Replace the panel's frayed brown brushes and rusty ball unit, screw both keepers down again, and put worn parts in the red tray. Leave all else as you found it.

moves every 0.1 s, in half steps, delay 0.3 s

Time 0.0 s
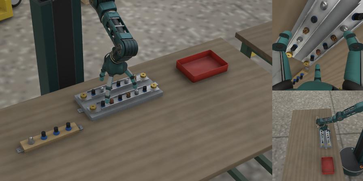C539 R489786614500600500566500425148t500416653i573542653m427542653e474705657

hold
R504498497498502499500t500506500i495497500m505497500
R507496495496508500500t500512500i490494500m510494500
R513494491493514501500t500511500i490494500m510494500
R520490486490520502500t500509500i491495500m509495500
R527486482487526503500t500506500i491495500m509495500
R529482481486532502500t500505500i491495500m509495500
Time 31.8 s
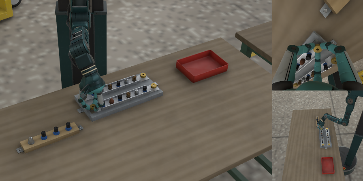C539 R468793593500600500425500566019t500482651i514508652m484509652e450741671

R500500500501426498500t500503499i495497498m505497498
R498500499500474500500t500499500i501500500m499500500
R497500500502536501500t500499500
R497500500502584501500t500498500i502501500m499501500
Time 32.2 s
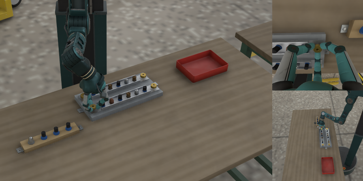C539 R468793593500600500400500492019t500482651i515508652m484509652e450739659

R499500502500610500500t500498500i502501500m498501500
R502500501499616502500t500497500i502501500
R502500501499614502500
R501498498497608500500t500500501i498499500m502499500
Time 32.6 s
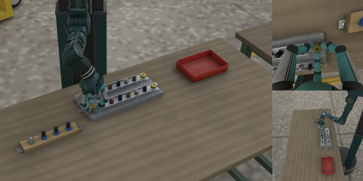C539 R468793593500600501403500526023t500480652i516509653m482510653e450740661

R501498498498574499500t500503501i495497500m505497500
R503500500498534499500t500504501
Rt500505500i499500500m500500499
Rt500501500i497498499m503498499
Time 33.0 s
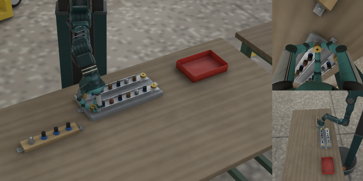C539 R468793593500600500450499587026t500478652i517510653m482511653e450741672

Rt500505498i491495496m509495496
Rt500509495i485491492m515491493
R500500500500496500500t500513494i481489489m519489490
R500500500500466500500t500512494
R501500498500426500500
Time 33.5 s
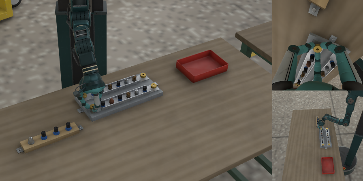C539 R468793593500600500457500590021t500481653i516509653m483510653e450741674

R501500498500400500500m517490491
R501500498501388498500
R501500498501384498500
R501500498500384500500i483490490m516491491
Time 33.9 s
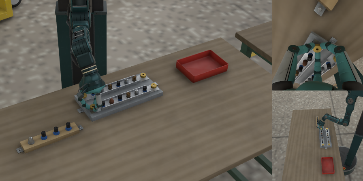C539 R468793593500600500435499576018t500482652i514508653m484509653e450741672

R501500498498414499500t500506497i492495496m508496496
R500498500501458498500t500499500i500500501m501500500
R500498500500516500500i501501500m499500500
R500500500502572501500t500498500i501501500m499501500
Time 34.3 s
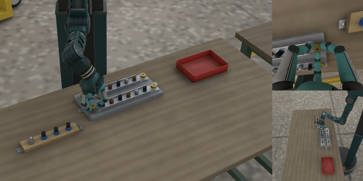C539 R468793593500600500400500505018t500482652i514508653m484509653e450739660

R500500500502606501500t500498500i502501499m499501499
R500500500500616500500t500497499i503502499m498501499
R500500500499614502500t500496500i505503500m497502500
R499500502499612502500t500498500i504502500
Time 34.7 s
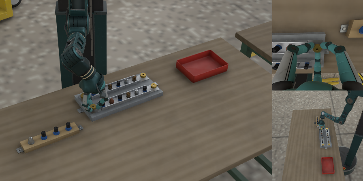C539 R468793593500600501400500510023t500480652i516509653m482510653e450740660

R500500500497586500500t500504501i495497500m504498500
R503500500497542500500i495497500
Rt500505500i495497500m505497500
Rt500504499i498499499m501499499
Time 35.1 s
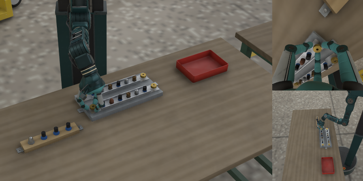C539 R468793593500600501440499580030t500476652i520512653m480512653e450741672

R500500500500476500500t500504498i494496497m506497497
R499502502500436500500t500509496i487493493m512493493
R499500502500402500500t500513494i483490490m517490491
R500500500501388498500
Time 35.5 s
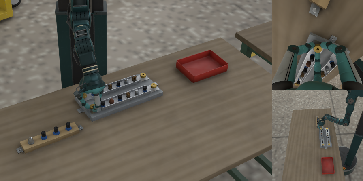C539 R468793593500600500456500590022t500481653i516509653m483510653e450741673

R500500500501384498500
R500500500501384498500
R500498500500406500500t500507497i491495496m509495496
R498498499500450500500t500501500i499500500m501499500
